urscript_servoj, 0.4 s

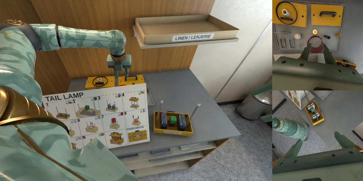R joints 91 24 -81 55 -102 107 70, 572 -122 289, -16 47 -87, 95 31 0, 110. L joints 104 72 -112 102 106 -86 93, 463 439 204, 16 10 -98, 59 -80 2, 42. Torso joints 410. Base. Head 39 46. Camera 106 51 618, 54 44 -72, 63 -78 0
servoj([1.5854, 0.4190, -1.4063, 0.9649, -1.7770, 1.8643, 1.2153]) # right
rq_move(0) # right
servoj([1.8170, 1.2530, -1.9515, 1.7721, 1.8443, -1.4939, 1.6253]) # left
rq_move(157) # left
set_torso([0.410])
set_base([0.000, 0.000, 0.0000])
set_head([0.6803, 0.8022])

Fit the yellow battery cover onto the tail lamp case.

servoj([1.5857, 0.4180, -1.4069, 0.9629, -1.7772, 1.8649, 1.2140]) # right
servoj([1.7162, 1.3040, -1.9181, 1.4529, 1.9710, -1.4467, 1.2621]) # left
set_head([0.6784, 0.8020])
